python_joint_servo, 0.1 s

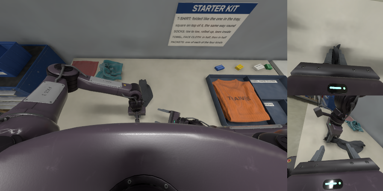R joints 51 74 -129 123 27 11 -172, 274 -95 115, 40 83 -39, 89 -24 40, 71. L joints 70 19 -114 101 -64 -19 171, 301 42 14, -10 0 -100, -1 100 0, 17. Torso joints 843. Base. Head 0 63. Camera 117 -2 714, 45 0 -89, 0 -100 0
right.servo_j([0.883, 1.288, -2.244, 2.154, 0.465, 0.192, -2.999])
right.gripper.move(0.071)
left.servo_j([1.220, 0.325, -1.988, 1.757, -1.120, -0.329, 2.988])
left.gripper.move(0.017)
torso.move(0.843)
base.move(0.000, 0.000, 0.000)
head.move(-0.001, 1.100)

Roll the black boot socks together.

left.servo_j([1.219, 0.322, -1.987, 1.754, -1.121, -0.327, 2.988])
left.gripper.move(0.040)
head.move(0.001, 1.099)
